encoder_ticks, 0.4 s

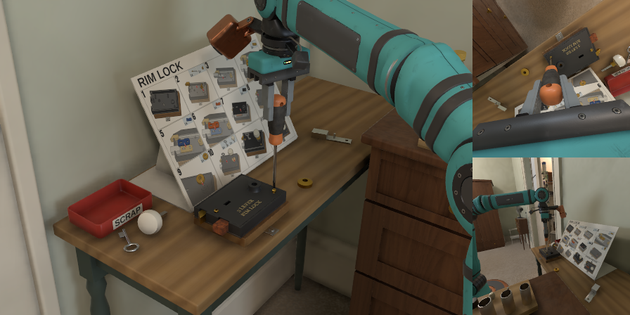R joints -1 6 81 0 93 -10, 720 11 231, 0 1 -100, -18 98 1, 31. Base. Camera -200 497 725, 79 -35 -50, -40 -92 1
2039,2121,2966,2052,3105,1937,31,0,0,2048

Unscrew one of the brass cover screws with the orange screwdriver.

2042,2118,2970,2051,3104,2609,23,0,0,2048
